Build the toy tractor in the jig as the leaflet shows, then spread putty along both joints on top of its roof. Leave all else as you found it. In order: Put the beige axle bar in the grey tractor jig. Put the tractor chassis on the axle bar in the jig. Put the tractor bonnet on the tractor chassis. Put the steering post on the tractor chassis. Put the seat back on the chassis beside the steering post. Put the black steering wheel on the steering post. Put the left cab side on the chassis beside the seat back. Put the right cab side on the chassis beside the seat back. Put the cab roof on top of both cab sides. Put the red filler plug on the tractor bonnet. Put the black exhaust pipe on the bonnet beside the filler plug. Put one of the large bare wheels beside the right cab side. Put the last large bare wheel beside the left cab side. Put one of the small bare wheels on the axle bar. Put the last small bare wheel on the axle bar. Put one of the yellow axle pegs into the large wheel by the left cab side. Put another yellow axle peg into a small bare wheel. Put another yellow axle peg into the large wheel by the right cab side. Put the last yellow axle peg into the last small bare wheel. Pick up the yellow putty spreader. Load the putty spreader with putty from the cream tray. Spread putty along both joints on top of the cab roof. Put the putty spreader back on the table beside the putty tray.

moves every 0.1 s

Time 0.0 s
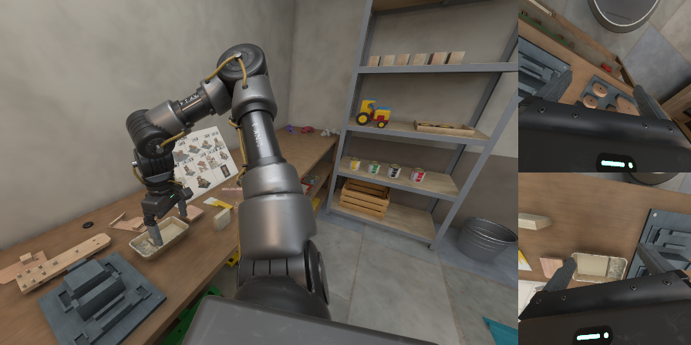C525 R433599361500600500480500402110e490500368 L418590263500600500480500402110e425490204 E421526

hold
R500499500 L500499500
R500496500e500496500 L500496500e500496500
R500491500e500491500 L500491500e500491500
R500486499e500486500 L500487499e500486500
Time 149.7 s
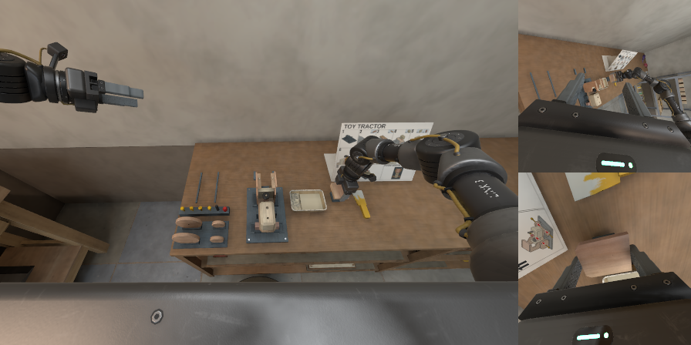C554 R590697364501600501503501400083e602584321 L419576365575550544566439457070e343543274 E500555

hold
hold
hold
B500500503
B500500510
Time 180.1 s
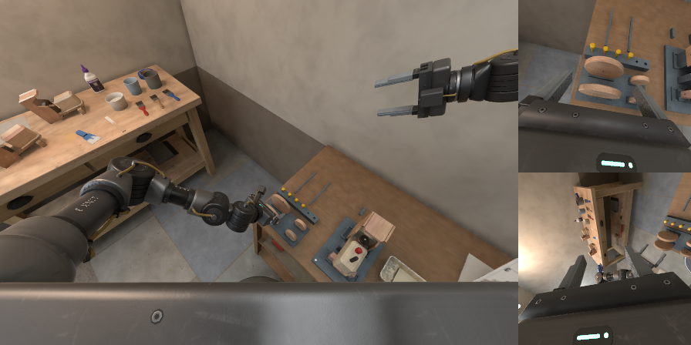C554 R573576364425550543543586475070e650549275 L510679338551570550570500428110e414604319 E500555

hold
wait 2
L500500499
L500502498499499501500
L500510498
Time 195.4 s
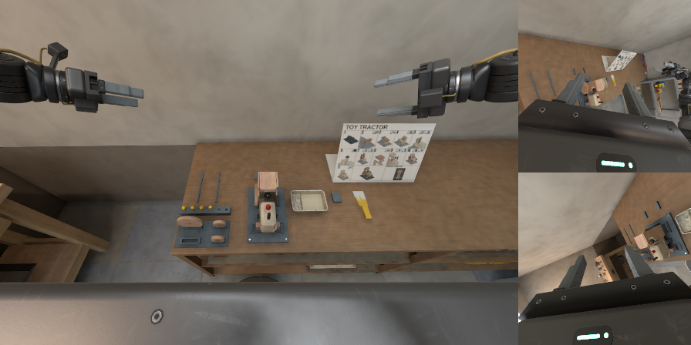C554 R573576364425550543543586475070e650549275 L420576364575550543566438457070e343550276 E500555

hold
hold
B500500502
B500500510
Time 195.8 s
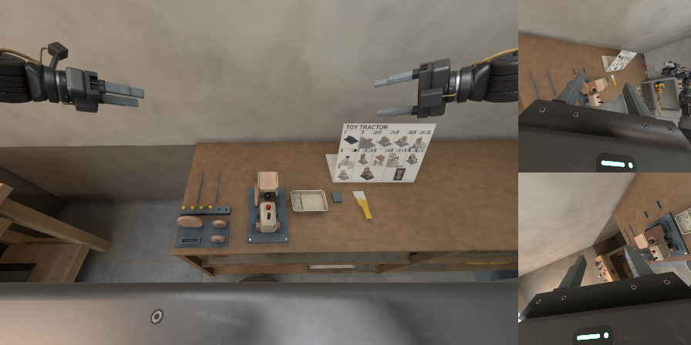C554 R573576364425550543543587475070e650549275 L420576364575550543566439457070e343550276 E500555

B500500521
L498500500 B500500534
R497500500 B500500545
L497500499 B500500555
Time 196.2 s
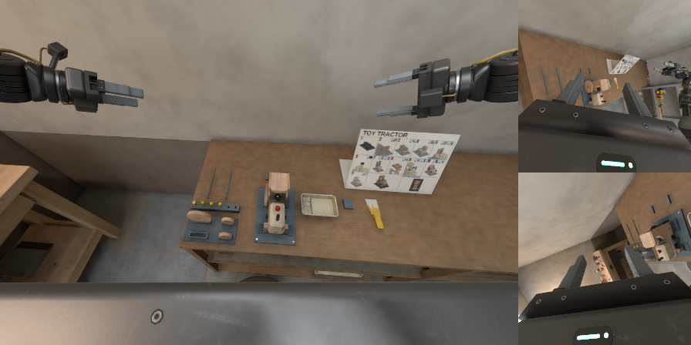C554 R573576364425550543543587475070e650549272 L419576364575550543566439457070e343550279 E500555

R497499500 B500500564
L498500499 B500500571
R499499500 B500500577
B500500580
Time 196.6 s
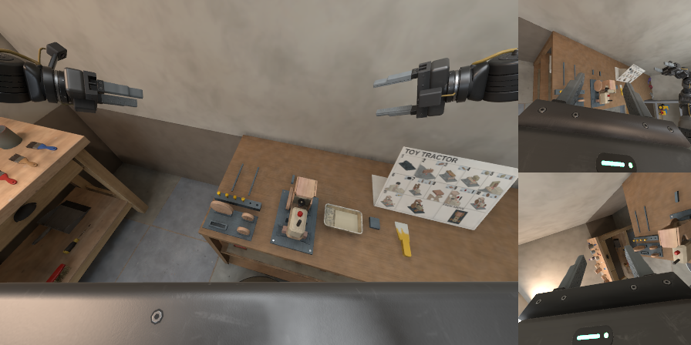C554 R572576364425550543543587475070e651549271 L419576364575550543566439457070e344550280 E500555

R499500500 B500500582
B500500582
B500500582
B500500576
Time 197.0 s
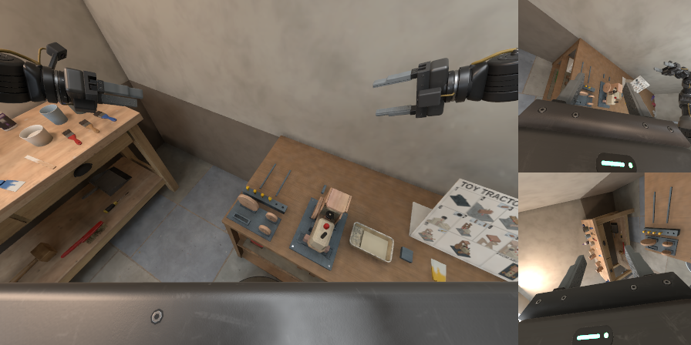C554 R572576365425550543543586475070e651549272 L419576364575550543566438457070e344550279 E500555

B500500571
B500500565
B500500555
R502500499 B500500545
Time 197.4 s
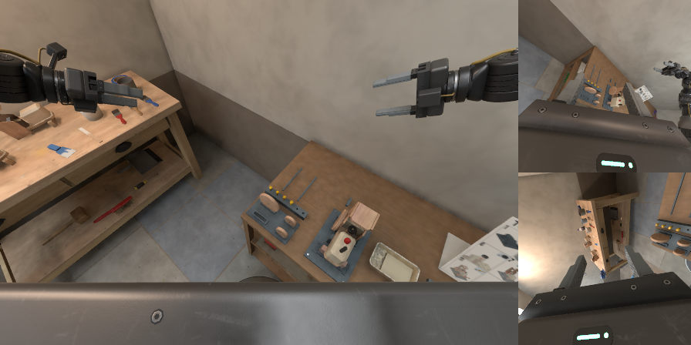C554 R572576365425550543543586475070e651549274 L419576364575550543566438457070e344550278 E500555

L502500500 B500500534
B500500523
R502500499 L503499500 B500500510
R503500499
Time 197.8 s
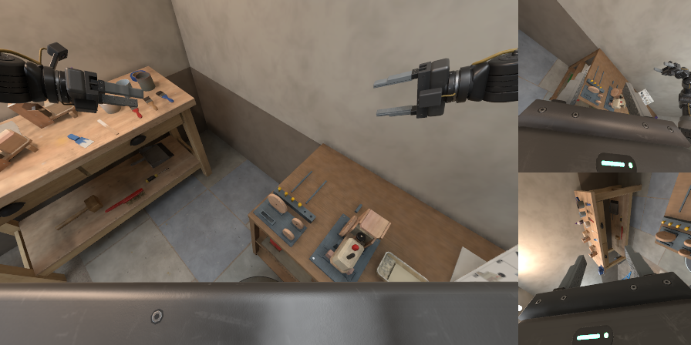C554 R573576364425550543543586475070e650549276 L420576364575550543566438457070e343550275 E500555

hold
R501500500 L501500500
hold
hold
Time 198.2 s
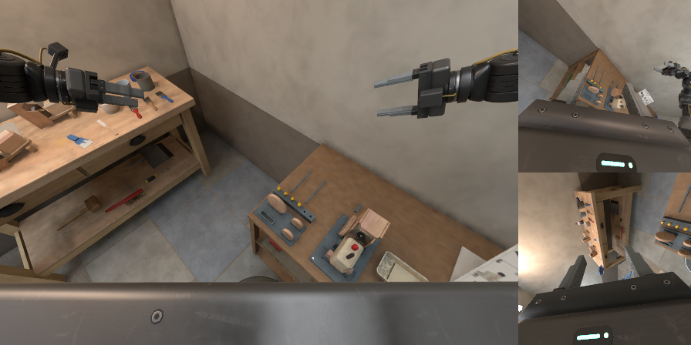C554 R573576364425550543543587475070e650549275 L420576364575550543566439457070e343550276 E500555

hold
hold
hold
R496508498498500499540
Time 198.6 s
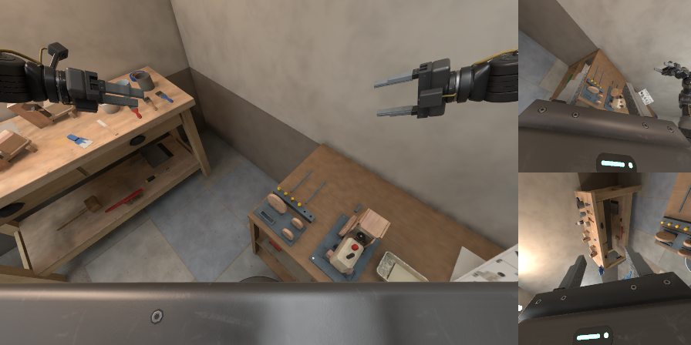C554 R573576364425550543543586475070e650549275 L420576364575550543566439457070e343550276 E500555

R490518497495499498500
R480534495490498497500
R472546493486497495500
R467556491483497494500
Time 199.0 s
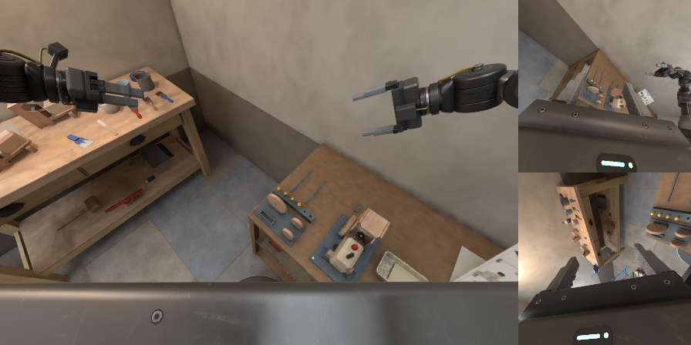C554 R564591362427560532549579463107e647551282 L420576364575550543566439457070e343550276 E500555

R466559491483497493500
R467560489483498492500e477511538
R467559489483498492500e473510540
R467558489483498492500
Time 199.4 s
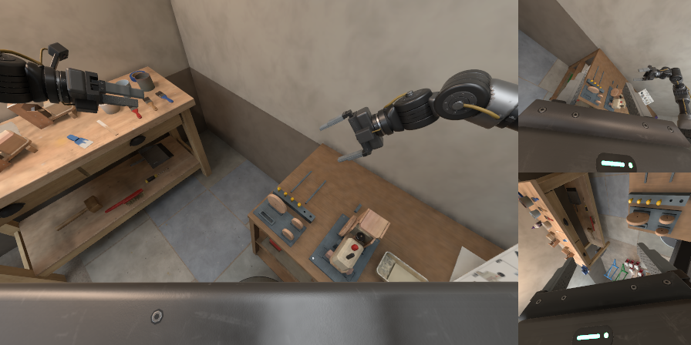C554 R551615358433573514557563448110e638555297 L420576364575550543566439457070e343550276 E500555

R466559489483498491500
R467558490484499490500
R467558490484499490500
R468557490484499490500
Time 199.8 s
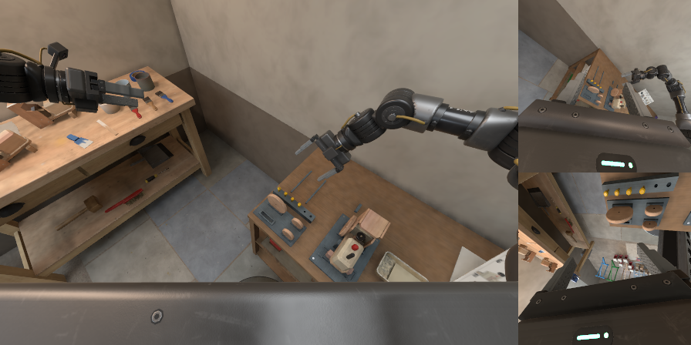C554 R537639354443582494565541437110e622563313 L420576364575550543566439457070e343550276 E500555

R467558489484499489500
R468557489485499489500
R468557489485499489500e435524527
R469555490486499488500
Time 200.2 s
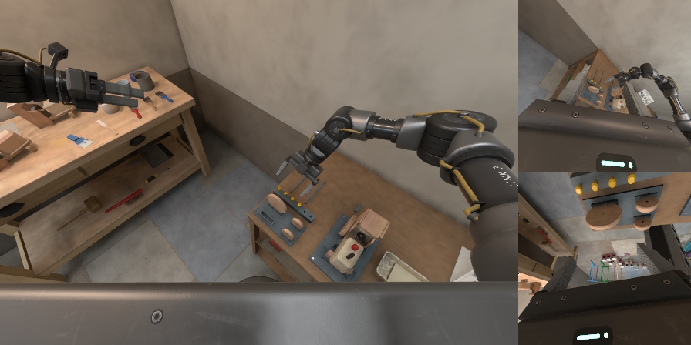C554 R524662349455586475571517431110e598574326 L420576364575550543566439457070e343550276 E500555

R471550492488500489500
R478540493491500491500
R486528495494500494500
R494520498
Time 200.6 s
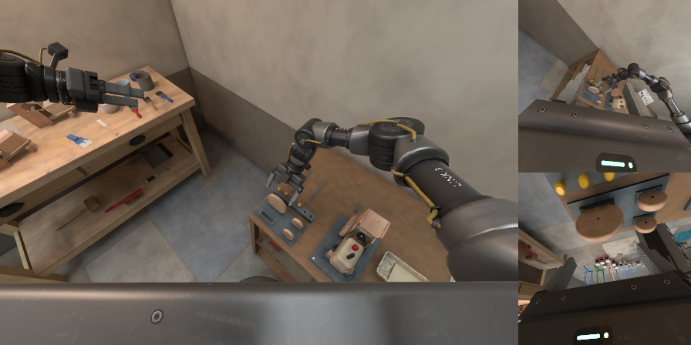C554 R516677347465586464572500431110e575582330 L420576364575550543566438457070e343550276 E500555

R499515499
R501509500
hold
hold
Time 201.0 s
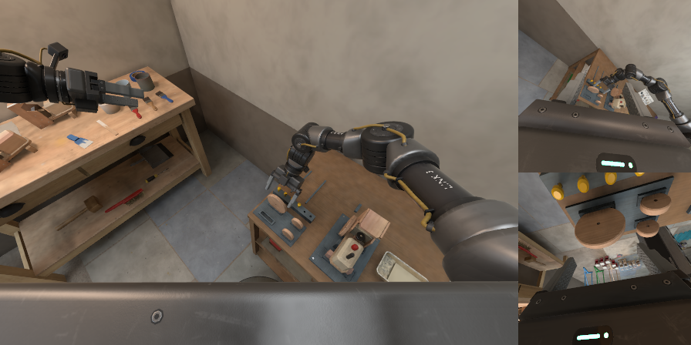C554 R516680347465586464572500431110e571585330 L420576364575550543566439457070e343550276 E500555

hold
hold
hold
R502499500
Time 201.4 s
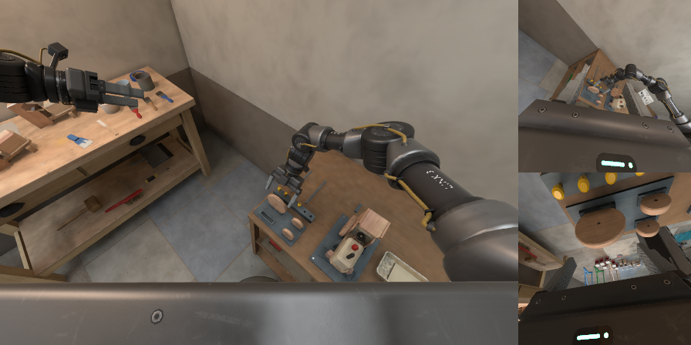C554 R516680347465586464572500430110e571585330 L420576364575550543566438457070e343550276 E500555

hold
hold
hold
R498500500
R497502501500499499500
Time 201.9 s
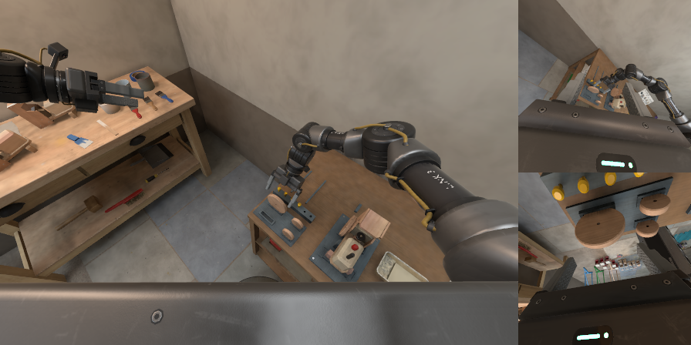C554 R516680347465586464572500430110e571585330 L420576364575550543566439457070e343550276 E500555

R498510501
R499519500
R500528499
R500532500
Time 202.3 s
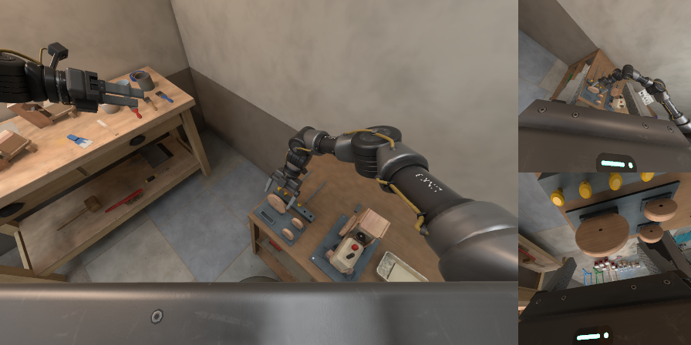C554 R516687347466587463572499431110e565589329 L420576364575550543566439457070e343550276 E500555

R500533500
R500531500
R500524500
R500516500
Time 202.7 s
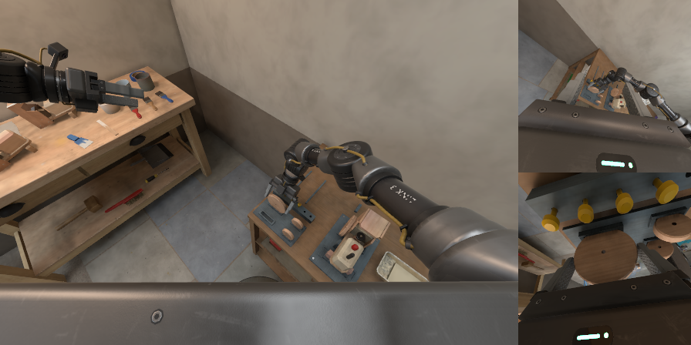C554 R516699347466586463573499431110e554597324 L420576364575550543566439457070e343550276 E500555

hold
R500503500500500500484
hold
R500500500
